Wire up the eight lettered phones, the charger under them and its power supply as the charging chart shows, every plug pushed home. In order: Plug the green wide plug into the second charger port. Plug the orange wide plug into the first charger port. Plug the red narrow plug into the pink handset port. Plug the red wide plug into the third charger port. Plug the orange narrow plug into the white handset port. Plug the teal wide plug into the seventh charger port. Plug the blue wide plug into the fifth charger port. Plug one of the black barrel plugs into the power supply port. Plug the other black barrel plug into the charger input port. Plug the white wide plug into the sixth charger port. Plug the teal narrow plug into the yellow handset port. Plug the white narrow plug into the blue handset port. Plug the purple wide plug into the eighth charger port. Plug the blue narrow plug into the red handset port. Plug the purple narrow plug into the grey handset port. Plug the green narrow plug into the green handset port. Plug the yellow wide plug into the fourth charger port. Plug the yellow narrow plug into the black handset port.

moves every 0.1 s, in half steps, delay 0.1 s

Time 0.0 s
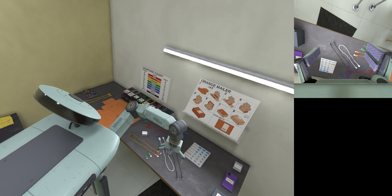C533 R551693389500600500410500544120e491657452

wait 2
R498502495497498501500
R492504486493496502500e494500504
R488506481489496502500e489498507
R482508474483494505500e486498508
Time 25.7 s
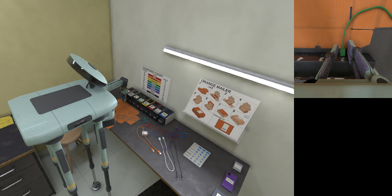C533 R452746619500600500428500569027e401689545

R513482477500506500500e489482494
R526494452500514500500
R539498427500520500500
R553500409500524500500
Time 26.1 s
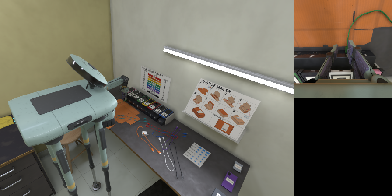C533 R456742611500600501433500575027e397687542

R559500396497528501500e479498488
R561500390497530501500e486494493
R561500390498530499500e491496495
R565500387498530499500e500502500
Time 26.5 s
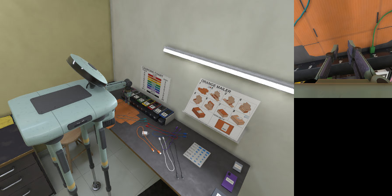C533 R469742589500600501451499587027e393686540

R562500389498528499500e511504506
R565500387498530499500e517500511
R565500387498530499500e529498515
R565502387498530499500e537500520
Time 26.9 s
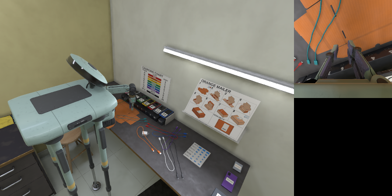C533 R483742564500600501471499596027e396686542

R562500389496530499500e545500523
R561498390496530499500e555496524
R562502389498530499500
R564500389498530499500
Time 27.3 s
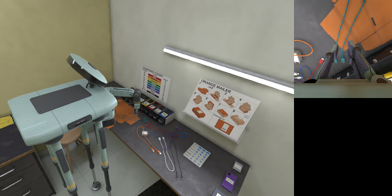C533 R496742540500600501493499600027e408685547

R565500387498530499500e595498526
R565500387498530499500e602492523
R563500387498530499500e613492516
R563500387498530499500e620494510
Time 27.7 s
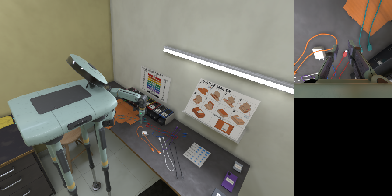C533 R510742516500600500516500599027e430684552

R565500387500530500500e629496502
R564500389500530500500e634492489
R561500392498530499500e630494477
R561500390498528499500e629502468
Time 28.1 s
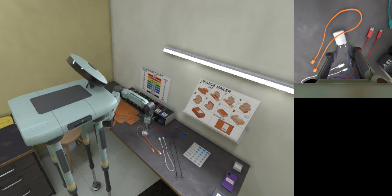C533 R524742491499600501538499592027e460682550

R562500389498528499500e629500456
R562500389498530499500e625498444
R561500390499530497500e618498434
R559500398499528497500e601500435
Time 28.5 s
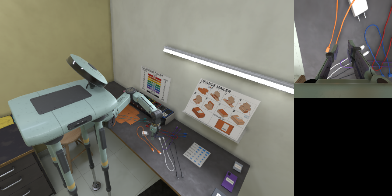C533 R537742466499600500558500582027e488682538

R553500409499524497500e585502435
R541500428498520499500e565504445
R530500447498514499500e542500462
R520500469499508497500e523500477
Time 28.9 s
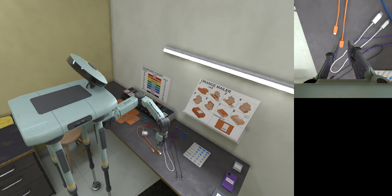C533 R547742448499600500571501571027e503682525

R513498483499506497500
R508500490
R505500493
R501500498500500500500
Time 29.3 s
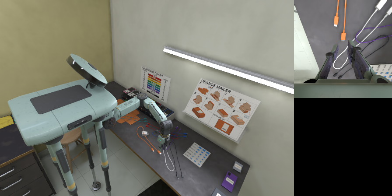C533 R550742444500600500573500568027e505682523

R500500500
hold
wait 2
R493508506500502500500
R488518515500506500500
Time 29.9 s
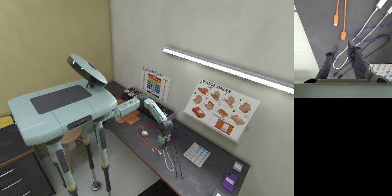C533 R550742444500600500573500568027e505682523

R480532527500508500500
R472540535500510500500
R478540526500508500500
R488534515500504500500
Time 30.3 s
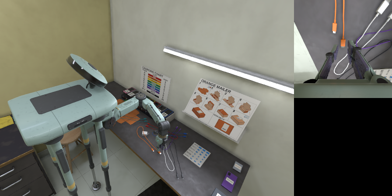C533 R545750450500600500578500563027e500687529

R496524505e497502501
R499518502e500502500
R500512500
R500510500
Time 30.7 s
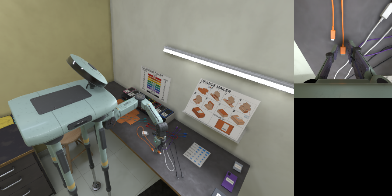C533 R544755451500600500578500562027e499689530

R500506500
hold
hold
R500504500
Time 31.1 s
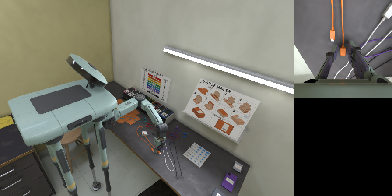C533 R544756451500600500578500562027e499689530

R500506500
R500508500
R500508500
hold
hold
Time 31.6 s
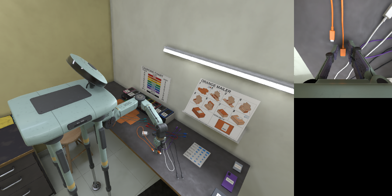C533 R544757451500600500578500562027e499690530

R500504500500502500500
R500502500500502500490
R500502500500500500490
R500500500500500500490
R500500500500500500475
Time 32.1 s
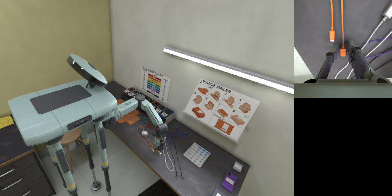C533 R544757451500600500578500562021e499690530

hold
hold
hold
hold
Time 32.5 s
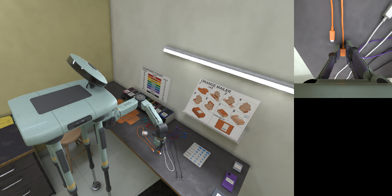C533 R544757451500600500578500562015e499690530

hold
hold
R500486500
R499470504
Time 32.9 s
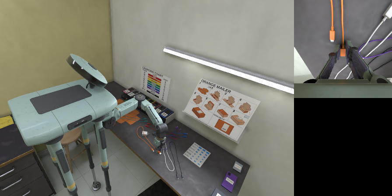C533 R544755451500600500578500562015e499689530

R487452519500498500500
R472438537500496500500e463464527
R455438560500492500500e435460544
R441444581500490500500
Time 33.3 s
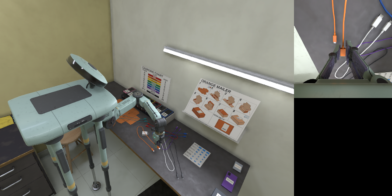C533 R538743459501600500576499565015e491682536

R433446590499490502500
R432446592501490503500
R433448590501490503500e382478542
R433448590501490503500
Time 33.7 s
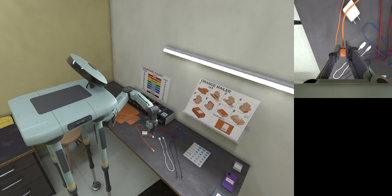C533 R524731478501600500571499570015e465679548

R433448590501490503500
R430448592501488503500e373488515
R432448592501488503500e364460499
R434446589499490502500e361446483
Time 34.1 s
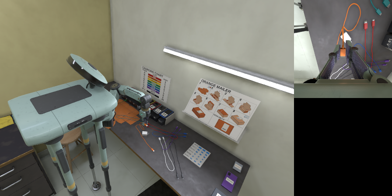C533 R509720498501600500565499576015e437674551

R434440589500488500500e367454473
R440432582500486494500e383478470
R456414563499482485500e402492471
R469396544499478474500e406468455
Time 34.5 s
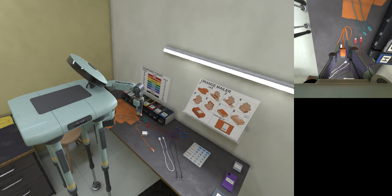C533 R496704515507600500556496583015e410669545

R487384523500476466500e418458451
R499376508502472460500e440472461
R506376502501470456500e453488470
R506376502500470453500e459492472
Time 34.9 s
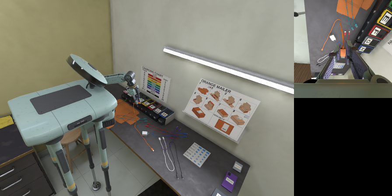C533 R495678518535593505535482592015e395662536

R504374499494470451500e468504482
R506372500491472448500e474512488
R506372502489472443500e473514486
R506370502489472438500e470512483
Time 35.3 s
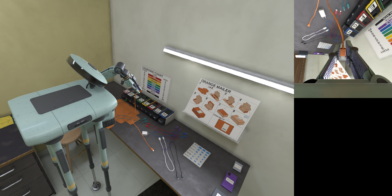C533 R496650518566574512506479598015e389663532

R503370503490474441500e475504482
R503372503490478445500e481494482
R504370501491486450500e491488488
R504368501491492456500e504482495
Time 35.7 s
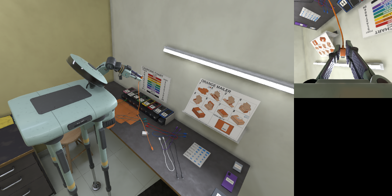C533 R496622518587544520483488598015e385661528

R502370501491496461500e513476498
R502372501493500461500e517476500
R502388501497502467500e516480502
R501408503500502472500e513482500
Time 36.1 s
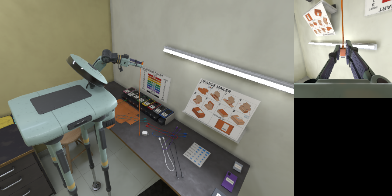C533 R496596518596522520480498598015e388655527

R501438503499500480500e511490504
R502462501500500487500e508494503
R502482501
hold
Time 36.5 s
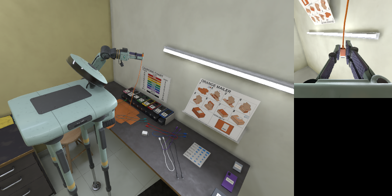C533 R496586518597512519480499598015e389653527

R499500502
hold
hold
hold
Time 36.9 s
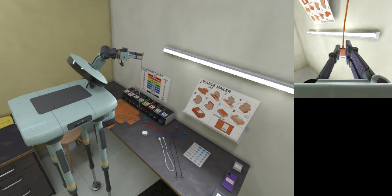C533 R496586519597512519481500598015e389653528

hold
hold
hold
hold
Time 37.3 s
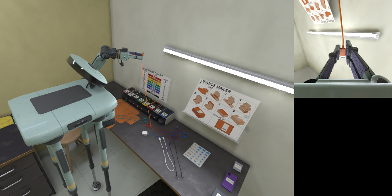C533 R496586519597512519481500598015e389653528

hold
hold
hold
hold
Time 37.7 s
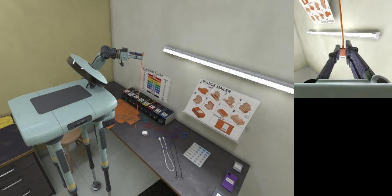C533 R496586519597512519481500598015e389653528

hold
R498512506499498502500
R493528512499496504500
R487554523498492506500
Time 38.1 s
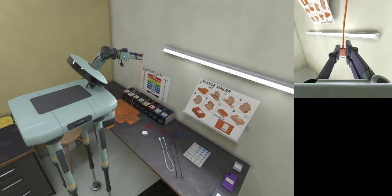C533 R496589520597513521479500598015e388655528

R481578534497488508500e464544493
R475596546495484513500e456550486
R469604555493482519500e456548482
R467602562490480526500
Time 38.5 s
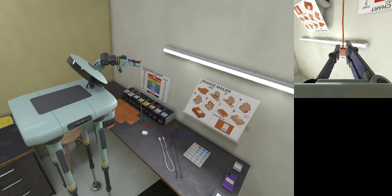C533 R491609529593522531468501595015e380666525

R461600571486476531500
R458594574483476534500e475500474
R457594578480474537500e478490473
R457590576478476537500e488484481
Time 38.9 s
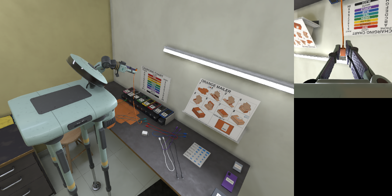C533 R482630545577548541452502588015e374669521

R457592578476476536500e493484485
R455590575477478534500e497486490
R455592577477480534500e503486497
R455590575477482534500e511486506
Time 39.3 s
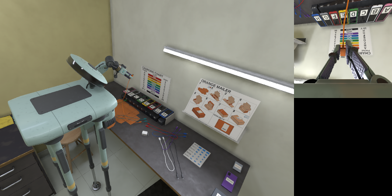C533 R472651562555573541438503579015e373666519

R455590575475484533500e514486509
R457590576473488533500e520486516
R457590578473490533500
R457590578476492532500
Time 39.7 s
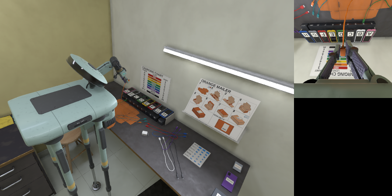C533 R462671579532591528431502572015e378664523

R458590574476492530500
R457590570478494526500e533504531
R457594570481496523500e529514530
R459598566487500517500e520530527
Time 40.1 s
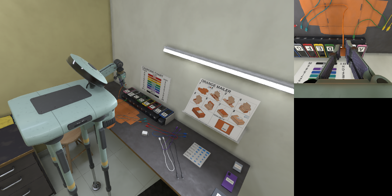C533 R452691595512599512427500569015e385666530

R460604562491502512500e513542524
R461602560495502507500e508546520
R463600559496500505500e508548518
R461604560496500505500e514546520
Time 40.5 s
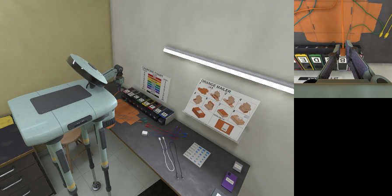C533 R443713608506600505428500569015e387676535

R462602558495502507500e521542523
R462604558495502507500e527544525
R467604556496502505500e528544521
R476604542499502504500e523548519
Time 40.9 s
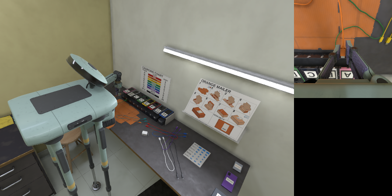C533 R435736620501600500429501570015e393686540

R490596528e514546509
R507572522502500501500
R520544522
R520518520
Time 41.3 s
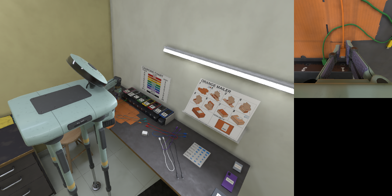C533 R435752625500600499429501570015e398693543

R517508517
R511502510
R507500505
hold
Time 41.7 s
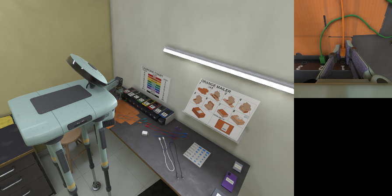C533 R437753628500600500429500570015e401694545

R502500501
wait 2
R505500504
R511498510
R514498514
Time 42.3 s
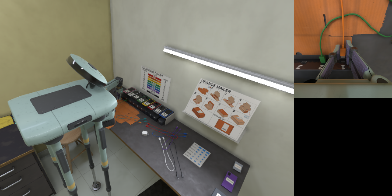C533 R438753628500600500429500570015e403694546

R514500514
R513500511
R511500510
R509500510
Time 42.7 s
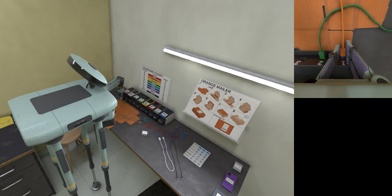C533 R441753631500600499429501570015e408694547

R510500512
hold
hold
hold
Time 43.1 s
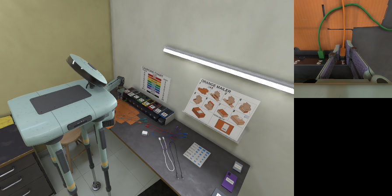C533 R440753631499600498429501570015e410694548

hold
hold
hold
hold
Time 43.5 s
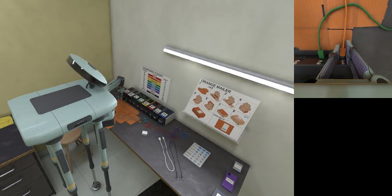C533 R440753631499600498429501570015e410694548

hold
hold
R513500511
R513500511
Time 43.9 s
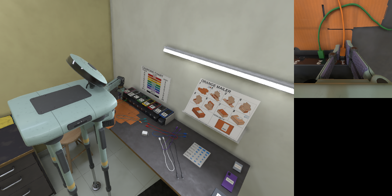C533 R441753632499600499429500570015e410694548

R512500509
R511500510
hold
R507500505503500499500
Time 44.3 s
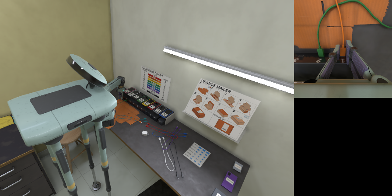C533 R442753633500600499429501570015e412694549

R502500501
R499500496
R496500494
R495498492
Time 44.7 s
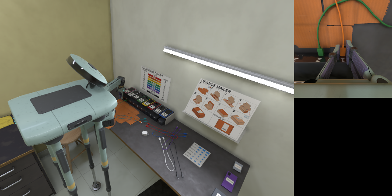C533 R442753633500600501428500570015e409694548

hold
hold
hold
R496498494497500501512
hold
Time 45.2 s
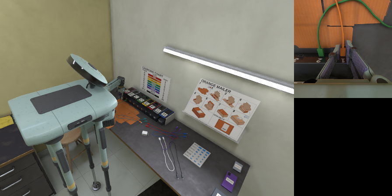C533 R442753633500600501428500570015e409694548

hold
R498500499
hold
hold
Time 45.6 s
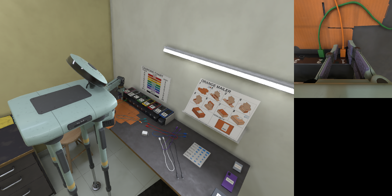C533 R441753632500600500428500570027e409694548

R497496497
R492490493
R490474492e481484493
R496452494e492468497
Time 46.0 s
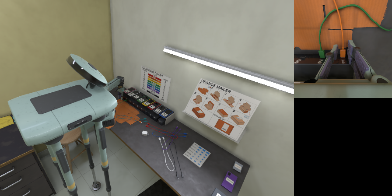C533 R440750631500600500428500570027e406692547

R503450492500504500489
R509468486500510500500
R519486471500520500500
R534496448500532500500
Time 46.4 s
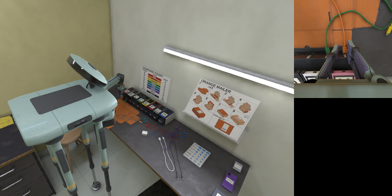C533 R442742627500600500434499575016e403688545

R549500424498546499500
R560500407498560499500e456502480
R567500399498566499500e464498481
R569500393498568499500e473502486
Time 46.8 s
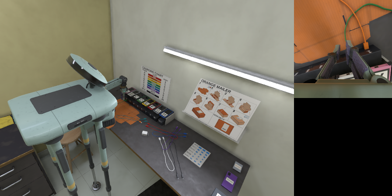C533 R454742608500600501471499596016e394689541

R570502391498568499500e481508489
R571500394498568499500e491502495
R571500392497570501500e501504503
R571498392497570501500e509502505
